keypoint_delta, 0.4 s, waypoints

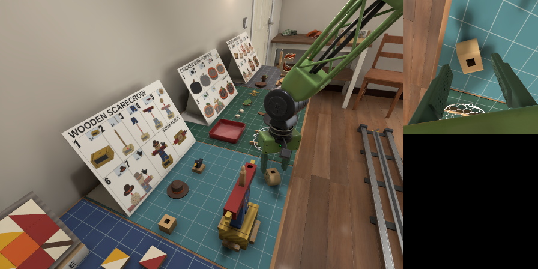R 210 495 517, 0 100 0, -99 0 -14, 60. Camera 555, -3 56 83, 100 5 0

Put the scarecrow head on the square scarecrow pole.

R500539500
